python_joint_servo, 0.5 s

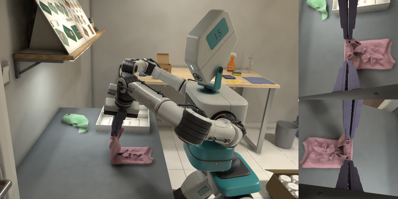R joints 112 25 -88 95 105 -76 -13, 482 11 147, 22 34 -91, 97 -11 20, 3. L joints 120 43 -99 101 115 -74 -28, 483 107 148, 20 -36 -91, -98 -12 -17, 4. Torso joints 193. Base. Camera 451 1064 632, -10 -94 -33, -99 9 5
right.servo_j([1.962, 0.429, -1.537, 1.656, 1.834, -1.330, -0.227])
right.gripper.move(0.003)
left.servo_j([2.102, 0.757, -1.729, 1.763, 2.013, -1.283, -0.482])
left.gripper.move(0.004)
torso.move(0.193)
base.move(0.000, 0.000, 0.000)

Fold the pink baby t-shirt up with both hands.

right.servo_j([1.964, 0.431, -1.535, 1.666, 1.831, -1.329, -0.220])
right.gripper.move(0.004)
left.servo_j([2.101, 0.758, -1.725, 1.764, 2.017, -1.290, -0.494])
